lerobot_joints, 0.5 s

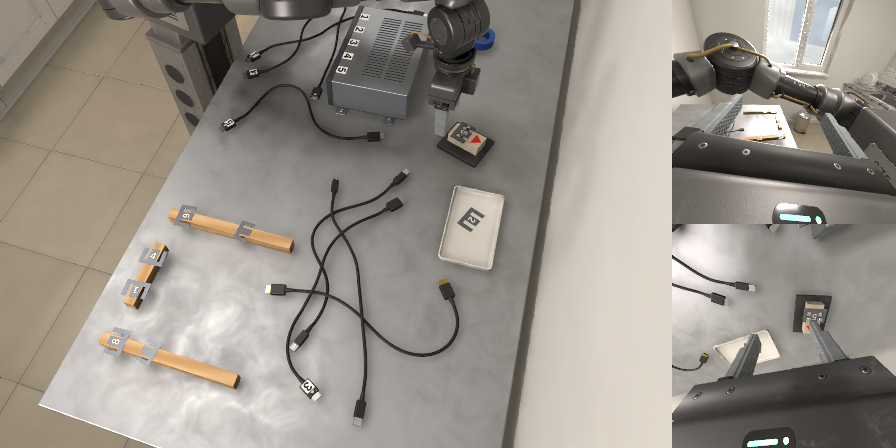R joints 108 0 -117 63 -73 26 144, 628 -75 144, 4 0 -100, -16 99 0, 68. L joints 86 20 -44 140 -48 -13 -62, 315 -79 456, -2 -100 -7, -100 2 -6, 110. Torso joints 750. Base. Camera 866 -756 940, -31 40 -86, 84 54 -6
{"right_j1.pos": 108.4, "right_j2.pos": -0.1, "right_j3.pos": -116.8, "right_j4.pos": 63.1, "right_j5.pos": -73.0, "right_j6.pos": 26.5, "right_j7.pos": 144.5, "right_grip.pos": 62, "left_j1.pos": 86.0, "left_j2.pos": 20.0, "left_j3.pos": -43.7, "left_j4.pos": 140.0, "left_j5.pos": -47.9, "left_j6.pos": -13.1, "left_j7.pos": -61.6, "left_grip.pos": 100, "t1.pos": 750.4, "forward.pos": 0.0, "left.pos": 0.0, "turn_left.pos": 0.0}

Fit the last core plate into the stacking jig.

{"right_j1.pos": 110.4, "right_j2.pos": 2.4, "right_j3.pos": -119.4, "right_j4.pos": 67.4, "right_j5.pos": -70.2, "right_j6.pos": 27.6, "right_j7.pos": 141.5, "right_grip.pos": 62, "left_j1.pos": 85.8, "left_j2.pos": 20.1, "left_j3.pos": -43.7, "left_j4.pos": 140.1, "left_j5.pos": -47.9, "left_j6.pos": -13.1, "left_j7.pos": -61.8, "left_grip.pos": 100, "t1.pos": 751.5, "forward.pos": 0.0, "left.pos": 0.0, "turn_left.pos": 0.0}
